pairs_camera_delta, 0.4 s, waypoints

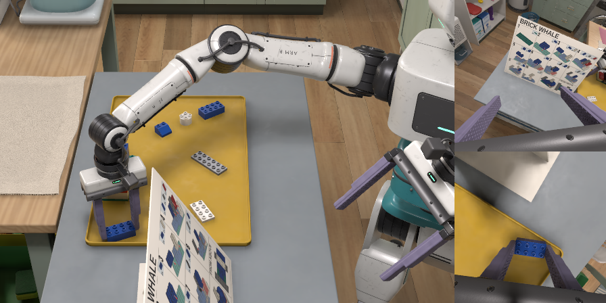R -235 165 1643, -1 78 63, -91 25 -33, 62. L 221 138 1211, -65 64 42, -45 -76 47, 128. Base. Camera 1185, 1 -78 -62

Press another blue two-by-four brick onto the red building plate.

R: position x=+0 y=-3 z=-3 rotation rx=-0.3 ry=-0.1 rz=-0.5 grip=-10 | L: position x=+0 y=+1 z=+0 | base forward=+0 left=+0 turn_left=+0.0
